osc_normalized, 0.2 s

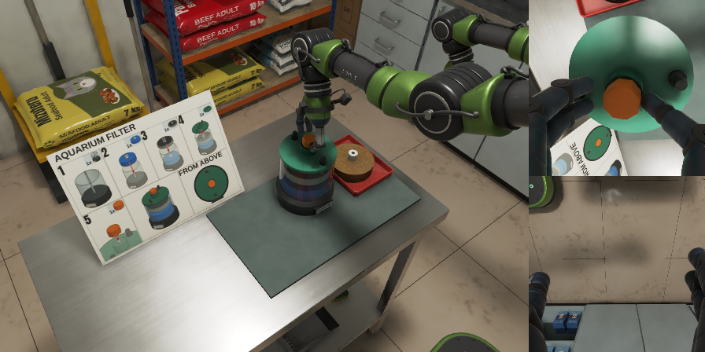R 606 -312 138, 0 0 -100, 100 0 0, 126, tips 0 -75 146, 12 74 147, -12 74 147. L 707 169 221, 17 -7 -98, -90 40 -19, 43, tips 0 31 145, 12 -29 147, -12 -29 147. Base. Camera 165 778 966, 51 -44 -74, -65 -76 0

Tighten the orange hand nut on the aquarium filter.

[0.000, 0.000, 0.000, 0.000, 0.000, 0.000, -1.00, 0.000, 0.000, 0.000, 0.000, 0.000, 0.000, 0.000, 0.000, 0.000, 0.003, 0.001, -0.001, 0.007, 0.004, 0.688, 0.32, 0.000, -0.006, 0.000, 0.000, 0.000, 0.000, 0.000, 0.000, 0.000, 0.000, 0.000, 0.000]
